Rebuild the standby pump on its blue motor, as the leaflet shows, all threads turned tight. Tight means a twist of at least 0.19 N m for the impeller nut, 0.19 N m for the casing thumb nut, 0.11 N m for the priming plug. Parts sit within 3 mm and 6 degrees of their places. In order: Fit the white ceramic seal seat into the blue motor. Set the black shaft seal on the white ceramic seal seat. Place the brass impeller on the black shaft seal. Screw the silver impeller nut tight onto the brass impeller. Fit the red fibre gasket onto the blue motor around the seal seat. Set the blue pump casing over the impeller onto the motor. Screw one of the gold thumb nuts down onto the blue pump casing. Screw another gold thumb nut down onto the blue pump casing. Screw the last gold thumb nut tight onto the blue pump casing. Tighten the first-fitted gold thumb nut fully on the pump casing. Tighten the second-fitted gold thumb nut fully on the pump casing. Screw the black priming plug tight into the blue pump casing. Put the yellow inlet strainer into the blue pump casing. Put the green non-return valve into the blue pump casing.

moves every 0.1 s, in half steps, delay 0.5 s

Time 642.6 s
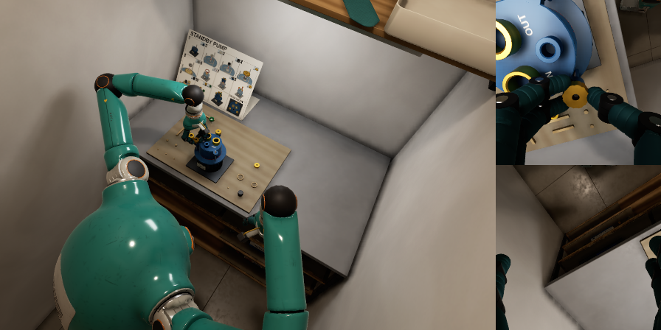C555 R532697323500600501451499587126t500425646i512574647m488574647e531662252 L475742445501600500409501459014t500516645i512485646m488485646e401692456

Lt500494498i500504499m500506498
Lt500498499i500502499m500502499
Lt500501500i500499500m500499500
Lt500502500i500498500m500498500
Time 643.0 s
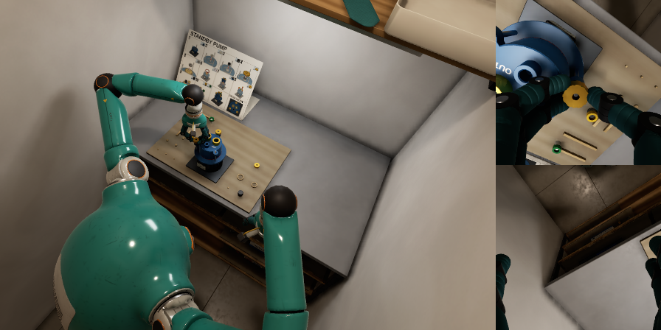C555 R532697323500600501451499587126t500425646i512574647m488574647e531662252 L475742445501600500400501501014t500516645i512485646m488485647e401692456

Lt500503500i500497500m500497500
Lt500504500i500496500m500496500
Lt500503500m500496500
Lm500495500
hold
Lm500494501
L500500500500494500500
L501500498500452500500
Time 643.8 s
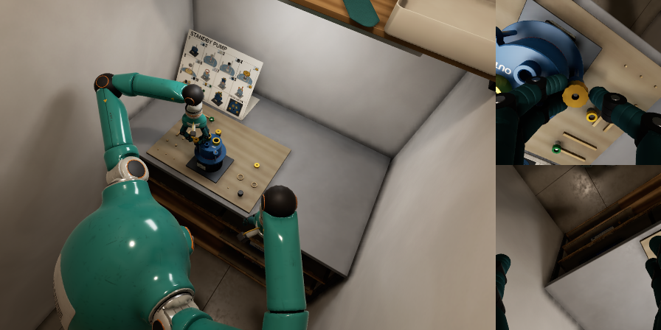C555 R532697323500600501451499587126t500425646i512574647m488574647e531662252 L475742445500600500400500501021t500520645i512481646m488483647e401692456

L503498500500406500500m500494502
L503500500499382502500m500495501
L501502498499378502500m500496501
L501500498500378500500m500500499
L500500500500378500500m500502499
